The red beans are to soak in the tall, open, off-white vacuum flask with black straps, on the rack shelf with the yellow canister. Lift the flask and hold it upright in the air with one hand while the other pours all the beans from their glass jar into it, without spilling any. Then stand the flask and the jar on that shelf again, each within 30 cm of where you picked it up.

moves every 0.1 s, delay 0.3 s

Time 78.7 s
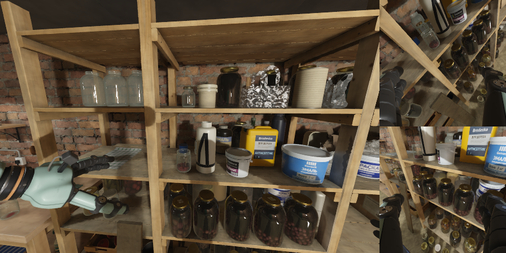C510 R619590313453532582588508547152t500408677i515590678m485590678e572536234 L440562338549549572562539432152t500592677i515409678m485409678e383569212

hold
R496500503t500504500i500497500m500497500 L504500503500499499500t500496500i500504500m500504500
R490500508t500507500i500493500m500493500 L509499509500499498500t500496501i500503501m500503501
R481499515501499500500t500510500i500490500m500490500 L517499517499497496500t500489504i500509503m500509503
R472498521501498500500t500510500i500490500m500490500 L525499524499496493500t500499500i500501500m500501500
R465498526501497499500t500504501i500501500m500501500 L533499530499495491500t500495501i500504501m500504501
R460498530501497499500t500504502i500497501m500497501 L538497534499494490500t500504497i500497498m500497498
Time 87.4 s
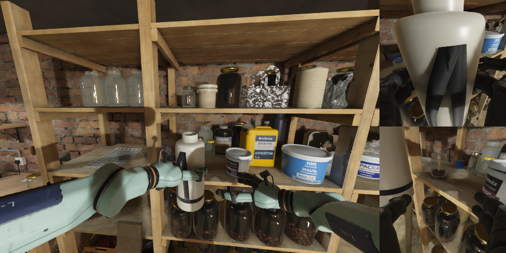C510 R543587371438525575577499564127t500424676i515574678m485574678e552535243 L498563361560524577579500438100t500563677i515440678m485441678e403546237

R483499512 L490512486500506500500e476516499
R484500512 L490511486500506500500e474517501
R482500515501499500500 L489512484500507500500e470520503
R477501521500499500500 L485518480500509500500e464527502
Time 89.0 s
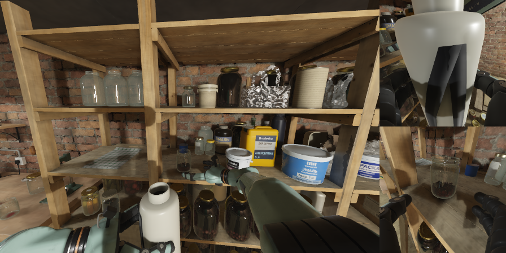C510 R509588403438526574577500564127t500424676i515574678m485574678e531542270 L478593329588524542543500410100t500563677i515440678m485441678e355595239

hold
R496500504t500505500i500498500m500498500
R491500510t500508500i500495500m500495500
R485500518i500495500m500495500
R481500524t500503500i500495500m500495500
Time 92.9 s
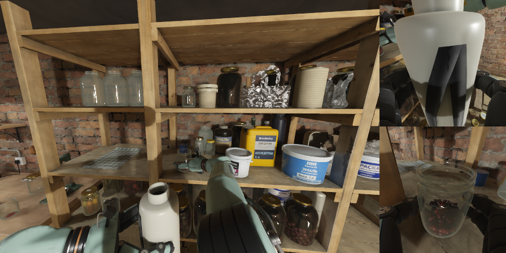C510 R492585423438526574577500564077t500451676i515550678m485552678e518553285 L478593329588524541542500409100t500563677i515440678m485441678e355595239

R532493464501497499500
R533493460501497498500e535478470
R530491457503497497500
R524488455505496495500
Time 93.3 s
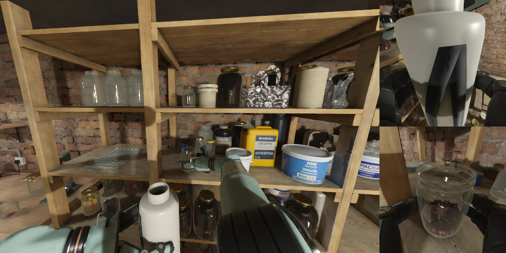C510 R501582413436526573575500566077t500451676i515550678m485552678e527546276 L478593329588524541542500409100t500563677i515440678m485441678e354595240

R515487455506496492500e521487458
R509486458508496490500e499494460
R502484459510496489500e476501463
R497481459512496488500e471504461 L499499499500499500500
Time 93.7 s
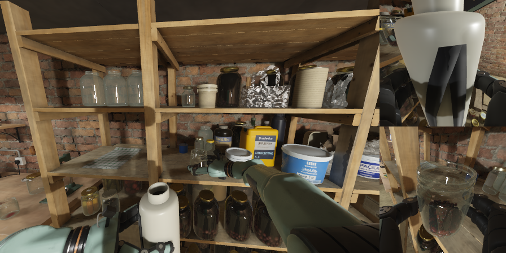C510 R513577393435525571572490569077t500451676i515550678m485552678e539538259 L478592329588524541542500409100t500563677i515440678m485441678e354595240

R493479460513497488500e478505458
R491478463513497488500e485505458
R489478467513497487500e486507461 L501498500
R486478470514497487500e485509464
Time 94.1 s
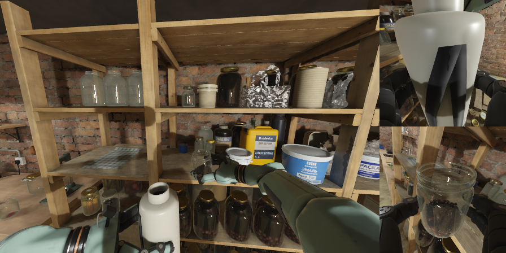C510 R513571378435525572566470569077t500450676i515549678m485552678e530539242 L478593329588524541543500410100t500563677i515440678m485441678e355595239

R483478472514497488500
R482478473514498488500
R484479476513498489500e490510470
R485481480512498490500e501506473
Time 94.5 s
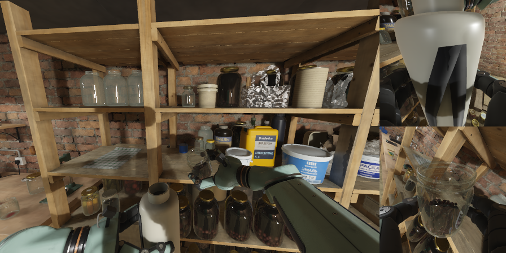C510 R508562364437522574556446563077t500450676i515549678m485552678e524542226 L478592329588524541543500410100t500563677i515440678m485441678e355595239

R488486486509499492500e506504479
R492490490506500495500
R495493494504500498500
hold
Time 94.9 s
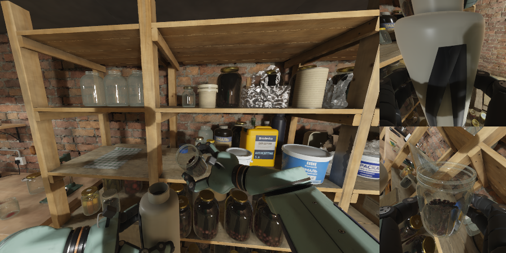C510 R502554355438518577544427553077t500450676i515549678m485552678e523546215 L478592329588524541543500410100t500563677i515440678m485441678e355595239

R500499500500499500500
hold
hold
hold
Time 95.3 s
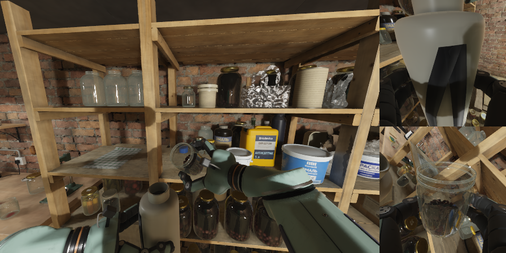C510 R500552353439516577541423549077t500450676i515549678m485552678e522546213 L478592329588524542543500410100t500563677i515440678m485441678e355595239

hold
hold
Re505498498
Re516495495
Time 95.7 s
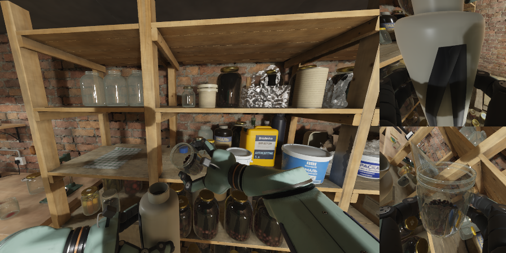C510 R500552353438517577541424550077t500450676i515549678m485552678e523546213 L478592329588524542543500410100t500563677i515440678m485441678e355595239

Re525493494
Re528493494
Re528494495
Re528494496
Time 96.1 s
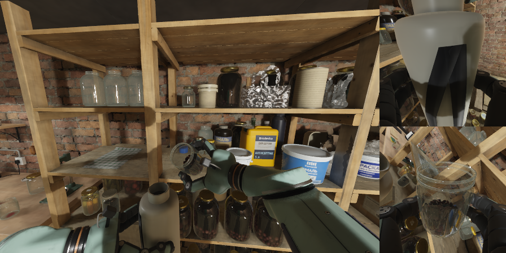C510 R500552353438517577541424550077t500450676i515549678m485552678e529544212 L478592329588524542543500410100t500563677i515440678m485441678e355595239

R500499499e528495498
Re528495499
Re527496500
Re527497501
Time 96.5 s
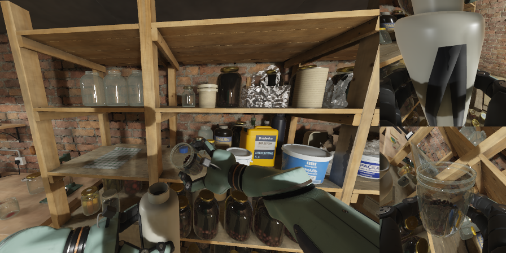C510 R500552353438517577541424550077t500450676i515549678m485552678e541542211 L478592329588524542543500410100t500563677i515440678m485441678e355595239

Re526498502
Re526498502
Re525498503
Re524498504
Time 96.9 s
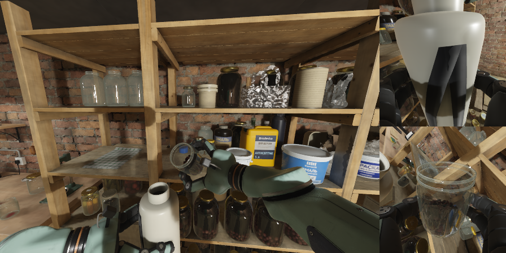C510 R500552353438517577541424550077t500450676i515549678m485552678e552540211 L478592329588524542543500410100t500563677i515440678m485441678e355595239

Re523499504
Re522500505
Re521500505
Re519500505
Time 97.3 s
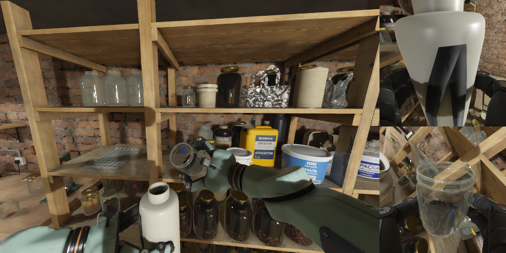C510 R500552353438517577541424550077t500450676i515549678m485552678e563540213 L478592329588524542543500410100t500563677i515440678m485441678e355595239

Re518500505
Re517501506
Re516501506
Re514501505
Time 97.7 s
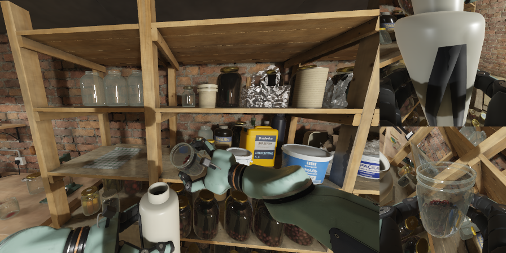C510 R500552353438517577541424550077t500450676i515549678m485552678e571540215 L478592329588524542543500410100t500563677i515440678m485441678e355595239

Re513501505
Re512501505
R500499499501500499500
R500499499503501497500
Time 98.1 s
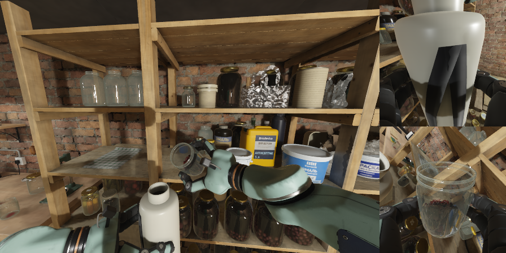C510 R500552353438517577541424550077t500450676i515549678m485552678e577540217 L478592329588524542543500410100t500563677i515440678m485441678e355595239

R499499499505501495500
R498498498507501493500
R498497498509501491500e512502503
R497496497511502489500
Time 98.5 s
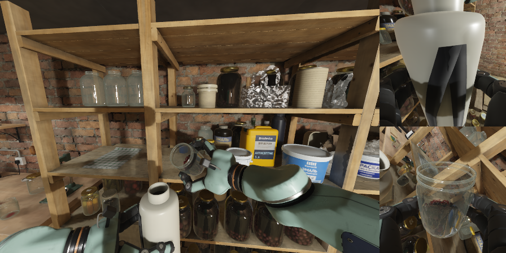C510 R500552353439516578539421547077t500450676i515549678m485552678e580541218 L478593329588524542543500410100t500563677i515440678m485441678e355595239

R495496496512503488500
R495497495513503488500
R493497493513502489500
R494497492513501489500
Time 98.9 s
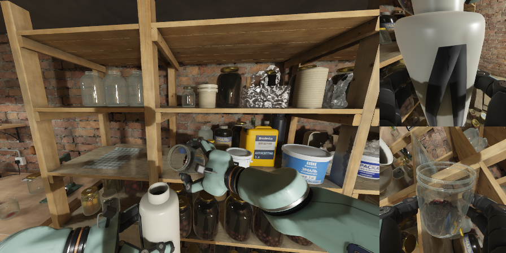C510 R498551352444513582526409532077t500450676i515549678m485552678e583541219 L478593329588524542543500410100t500563677i515440678m485441678e355595239

R493497491513500489500
R491496489514500489500
R491495489513500489500
R493494490512500490500
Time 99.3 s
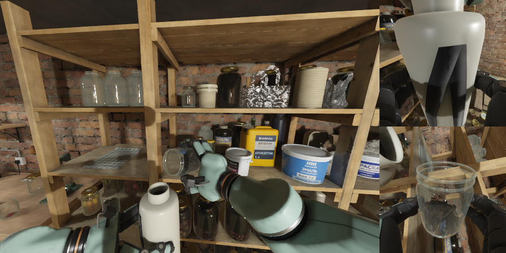C510 R496550349447507585513402516077t500450676i515549678m485552678e589542222 L478593329588524542543500410100t500563677i515440678m485441678e355595239

R494495491511500491500
R494495492510500492500
R496496495508500493500
R497497496506500495500
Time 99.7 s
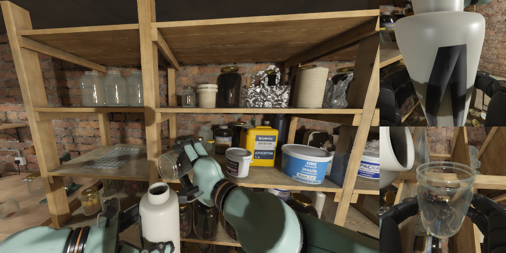C510 R492548345447499585497400497077t500450676i515549678m485552678e591543222 L478593329588524542543500410100t500563677i515440678m485441678e355595239

R498498498504500497500
R500498499
hold
hold
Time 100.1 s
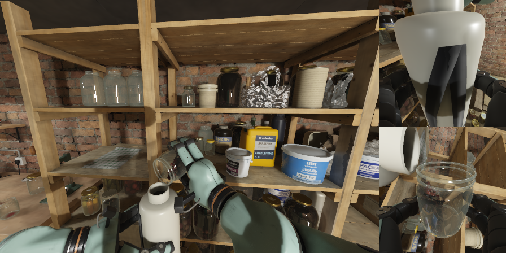C510 R491546343447494585488402486077t500450676i515549678m485552678e591543222 L478593329588524542543500410100t500563677i515440678m485441678e355595239

hold
hold
hold
hold
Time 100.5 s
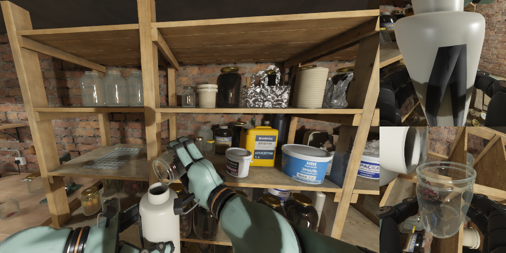C510 R491546343447494585488402486077t500450676i515549678m485552678e591543222 L478593329588524542543500410100t500563677i515440678m485441678e355595239

hold
hold
hold
R499499499502500498500
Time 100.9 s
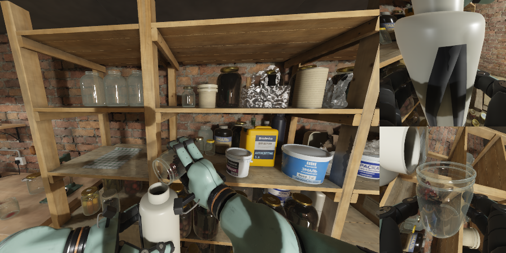C510 R491546343447494585488402486077t500450676i515549678m485552678e591543222 L478593329588524542543500410100t500563677i515440678m485441678e355595239

R498498499504499497500
R497497499504499496500
R497497499504500496500
R498497499504500496500
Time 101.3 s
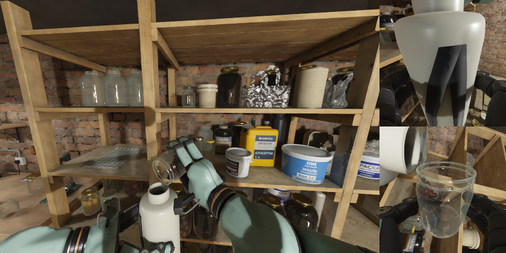C510 R490546343447493585486402484077t500450676i515549678m485552678e591543223 L478593329588524542543500410100t500563677i515440678m485441678e355595239

R499498499503499498500
R501500501499499501500
R501501501498500502500
R497495496508501493500
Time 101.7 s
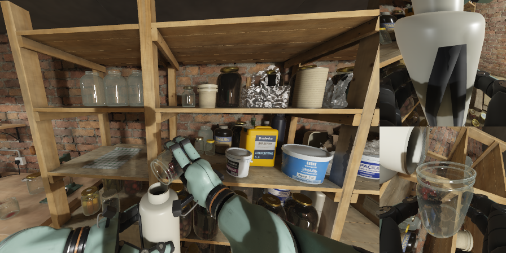C510 R489545343446491584481404478077t500450676i515549678m485552678e591543223 L478593329588524542543500410100t500563677i515440678m485441678e355595239

R493490491517500486500
R499499498502500499500
R507509507484500513500
R502502502497500502500e503501503
